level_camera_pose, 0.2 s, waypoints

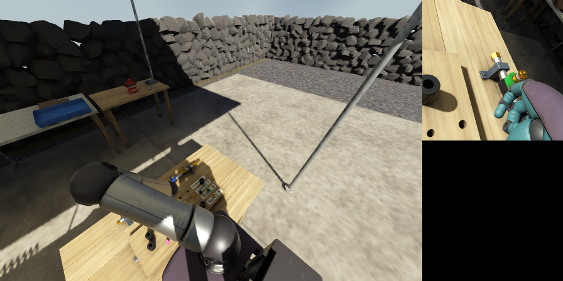R -307 825 311, 0 100 0, -100 0 -5, 19, tips 17 23 106, 17 71 108, 6 44 74, -10 40 66, -21 39 59. Base. Camera 887, 0 68 74, 100 0 0
R423706328500600500400500495019t500500500i500500500m500500500r500500500l500500500 B500500500

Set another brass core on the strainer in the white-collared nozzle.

R439716325500600499400500495019
